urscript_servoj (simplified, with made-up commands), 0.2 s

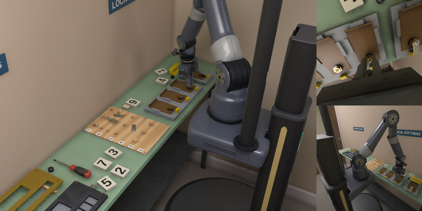R joints 38 44 107 -14 32 -23, 328 -249 41, -10 -9 -99, -5 -99 9, 17. Torso joints 473. Base. Camera -260 1253 1008, 37 -74 -57, -89 -46 2
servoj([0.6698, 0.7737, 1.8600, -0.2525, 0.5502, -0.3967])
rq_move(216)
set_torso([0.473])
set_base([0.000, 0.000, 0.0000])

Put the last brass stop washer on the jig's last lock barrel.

servoj([0.6717, 0.7778, 1.8599, -0.2660, 0.5446, -0.3883])
rq_move(255)
set_base([0.000, 0.000, 0.0002])
